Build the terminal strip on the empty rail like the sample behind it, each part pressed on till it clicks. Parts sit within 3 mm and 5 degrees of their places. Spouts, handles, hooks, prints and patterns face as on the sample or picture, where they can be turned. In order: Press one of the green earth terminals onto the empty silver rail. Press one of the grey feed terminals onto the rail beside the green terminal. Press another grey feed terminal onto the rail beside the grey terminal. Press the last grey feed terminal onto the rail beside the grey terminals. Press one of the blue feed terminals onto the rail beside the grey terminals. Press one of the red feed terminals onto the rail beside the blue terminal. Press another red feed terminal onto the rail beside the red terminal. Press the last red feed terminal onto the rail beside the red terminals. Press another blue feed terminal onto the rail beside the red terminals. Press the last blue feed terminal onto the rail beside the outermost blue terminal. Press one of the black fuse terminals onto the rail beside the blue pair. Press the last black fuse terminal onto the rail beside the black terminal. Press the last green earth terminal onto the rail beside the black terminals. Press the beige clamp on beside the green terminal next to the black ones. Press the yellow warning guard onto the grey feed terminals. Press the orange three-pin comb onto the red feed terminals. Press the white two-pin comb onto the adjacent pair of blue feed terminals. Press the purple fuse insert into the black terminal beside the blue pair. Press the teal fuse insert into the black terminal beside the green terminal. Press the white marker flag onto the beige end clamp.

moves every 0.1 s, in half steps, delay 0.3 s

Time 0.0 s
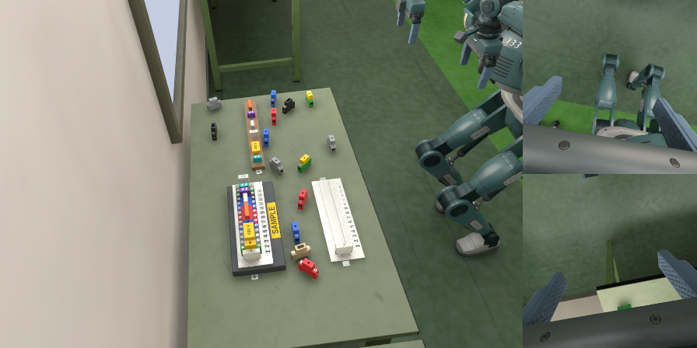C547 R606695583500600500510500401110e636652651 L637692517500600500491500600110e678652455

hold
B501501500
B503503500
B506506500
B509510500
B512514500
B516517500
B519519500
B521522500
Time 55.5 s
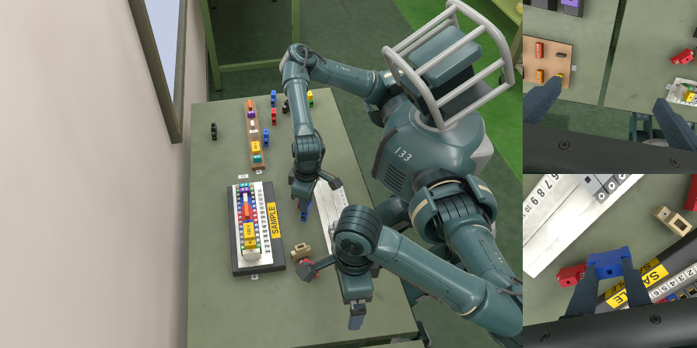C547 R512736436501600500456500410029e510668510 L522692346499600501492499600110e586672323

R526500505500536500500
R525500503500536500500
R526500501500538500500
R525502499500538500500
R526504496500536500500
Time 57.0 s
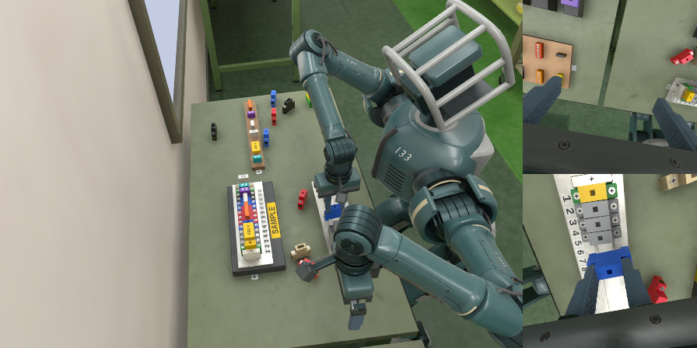C547 R532740435501600500402501483029e517656503 L522692346499600501492499600110e586672323

R502510499
R500500500
hold
hold
R502504493
R502510489
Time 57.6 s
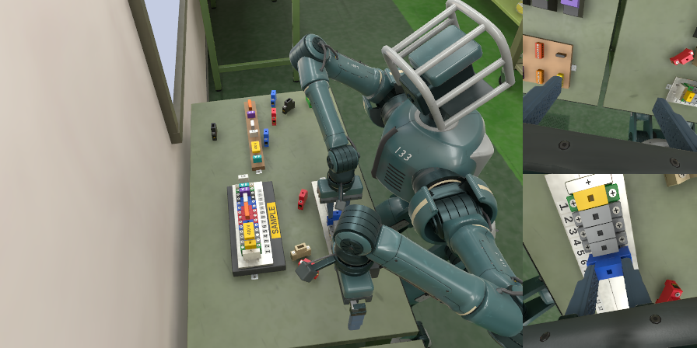C547 R533745434501600500401501490029e517657500 L522692346499600501492499600110e586672323

R501514491
R500514496
R500516500
R501522502
R501528502
R501534502
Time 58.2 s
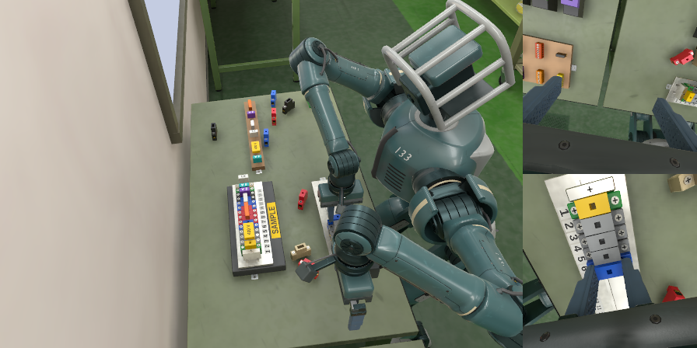C547 R533747432500600500401500490029e517658497 L522692346499600501492499600110e586672323

R501536502
R501534502
R501522502
R501512502
R501504502
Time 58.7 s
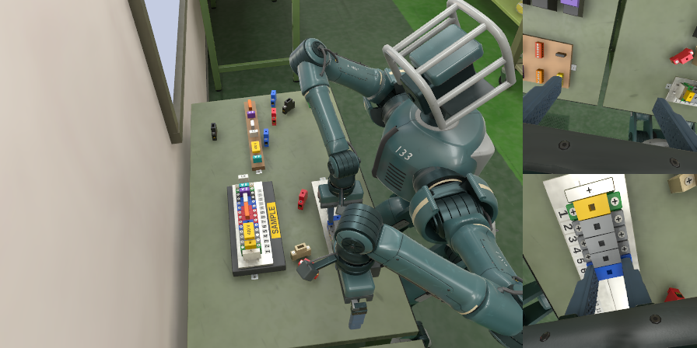C547 R533748432500600499401500490029e516658497 L523692347499600500492499600110e586672323

R501498502
R501496502
hold
hold
R500500500500500500500
hold
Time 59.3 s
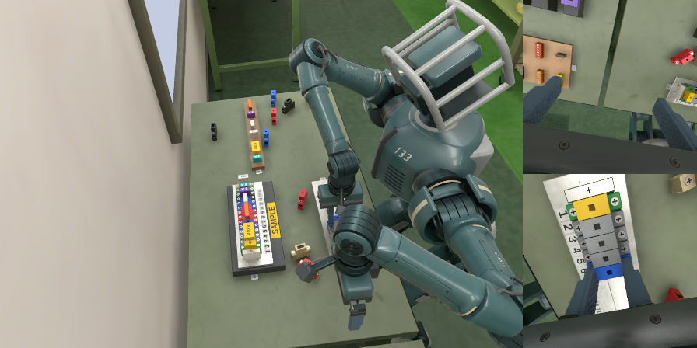C547 R533748432500600499401500490029e516658498 L522692346499600501492499600110e586672323

hold
hold
R500500500500500500515
R501500502502500499500
R501498502
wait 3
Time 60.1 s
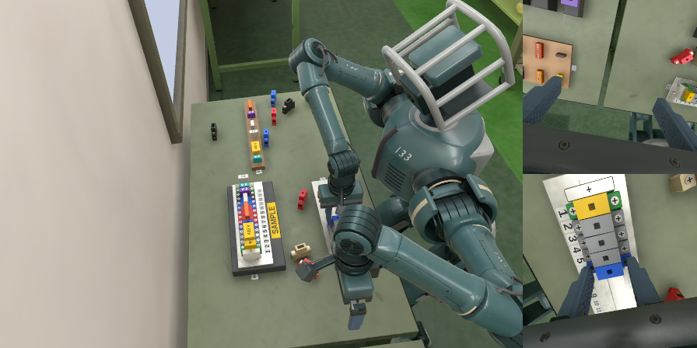C547 R533748432500600500401500490044e516658497 L522692346499600501492499600110e586672323

R496482495500504500503
R491464486500508500500
R480462471500518500500
R472474455500528500500
R463486443500536500500
R460494440500538500500
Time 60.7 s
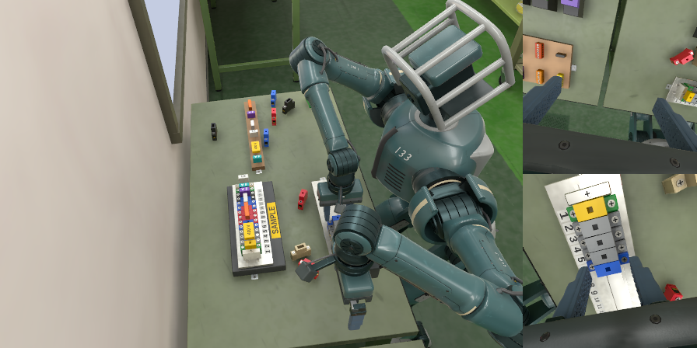C547 R532743430500600500400500494047e517657497 L522692346499600501492499600110e586672323

R459500438500540500500
R459502437500540500500
R459502438500540500500
R461502442501536502500
R470502456499528503500
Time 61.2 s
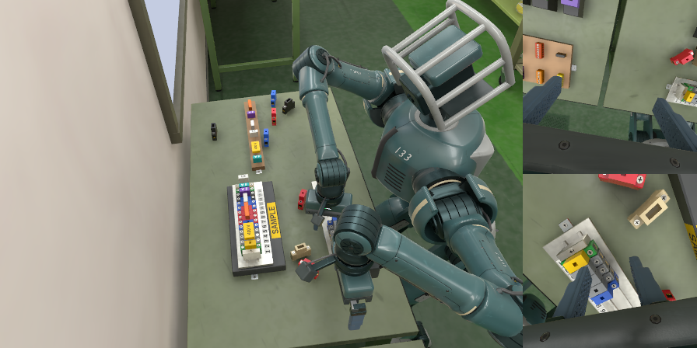C547 R522740415501600500404501528047e519660484 L522692346499600501492499600110e586672323

R481506467498520501500
R479512467498520501500
R475518462501524502500
R484514474501516502500
hold
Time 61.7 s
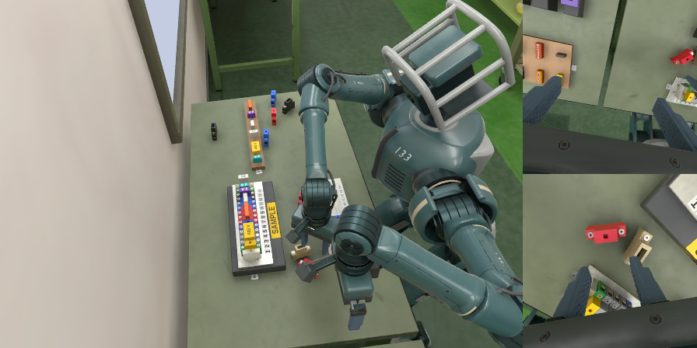C547 R514741403501600500415501552047e521666474 L522692346499600501492499600110e586672323

R498500501
hold
hold
hold
R499510498
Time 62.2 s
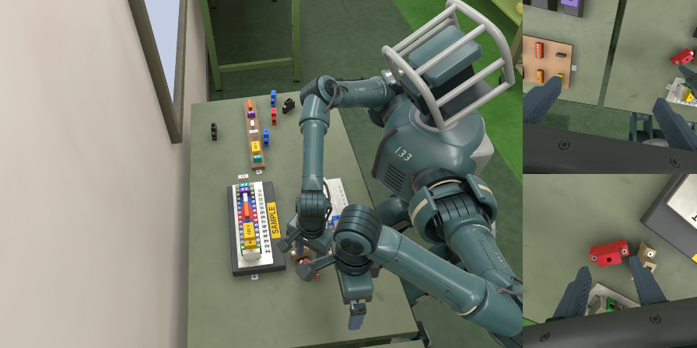C547 R511743399500600500420500560047e522668470 L522692346499600501492499600110e586672323

R499520498499498498500
R499532498e486530497
R499534498e482536503
R500524500e487526501
hold
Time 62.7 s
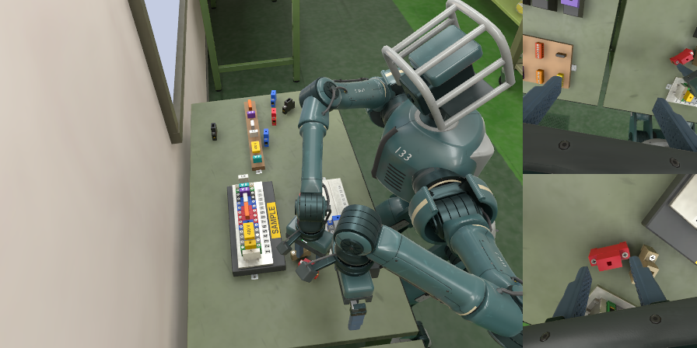C547 R511747398500600500420500559047e521671470 L522692346499600501492499600110e586672323

hold
hold
R500500500500500500472
hold
hold
hold
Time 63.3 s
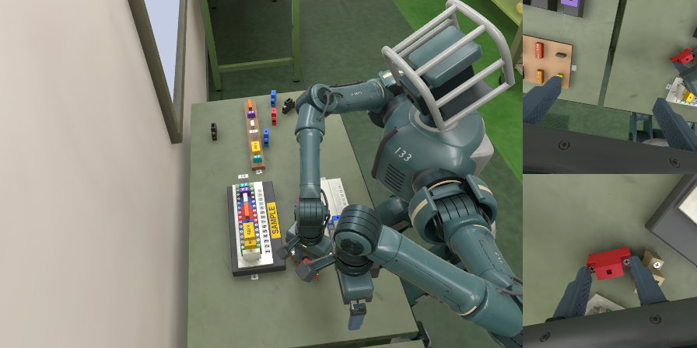C547 R511750398501600500420501559045e519675470 L522692346499600501492499600110e586672323

hold
hold
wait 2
R500480500
R503456501
R505430509500496500500
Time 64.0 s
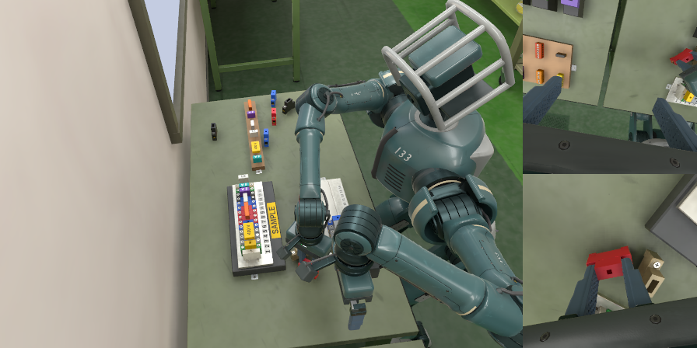C547 R511750398501600500420501559029e519674470 L522692346499600501492499600110e586672323

R512420521500488500500
R523428543500478500500
R534446560500468500500
R538470571500462500500
R539490573501462497500
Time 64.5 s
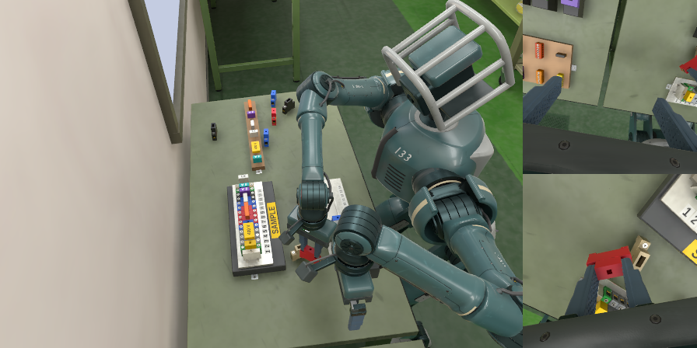C547 R513734403500600500415500552029e520665477 L522692346499600501492499600110e586672323

R540502572501462497500
R540502572501460497500
R540500572502460499500
R538502571502462499500
R536514567499464498500
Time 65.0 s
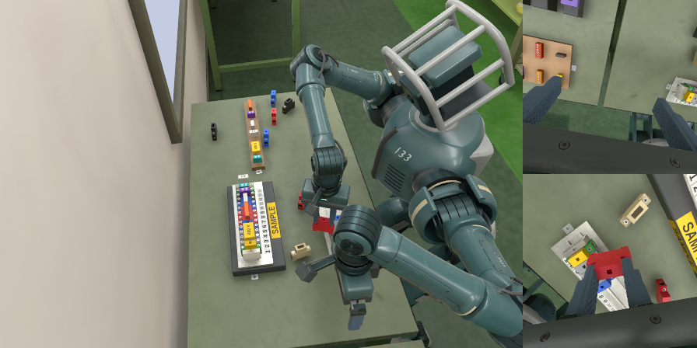C547 R524730422501600499402501520029e516659495 L522692346499600501492499600110e586672323

R533526558499468498500
R521532537502480499500e494506524
R508534514502492499500e496506501
R503546503
R501558502
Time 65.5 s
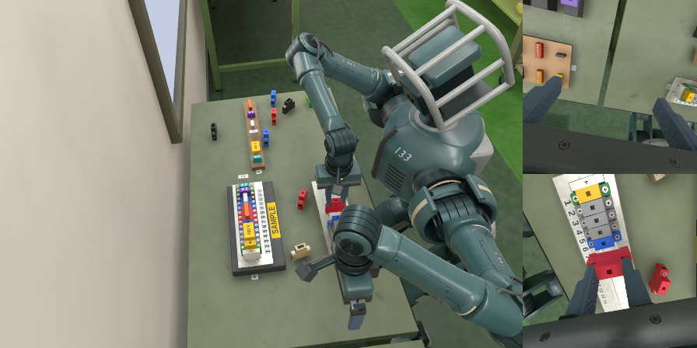C547 R532734437501600500400501490029e514660508 L522692346499600501492499600110e586672323

R501542502
hold
hold
hold
hold
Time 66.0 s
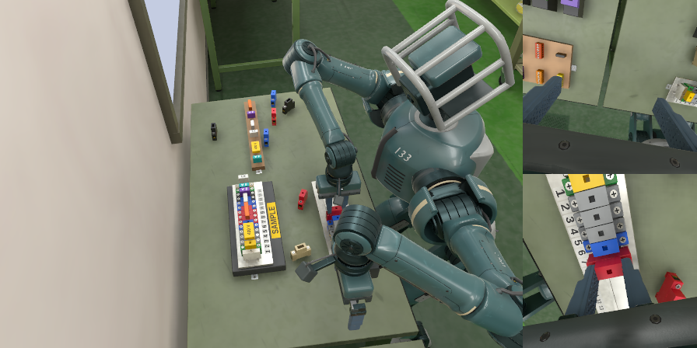C547 R533745438502600500401502490029e512664506 L522692346499600501492499600110e586672323

hold
R500506494
R500510489
R501514491
R499514496
R500518500
R500522500
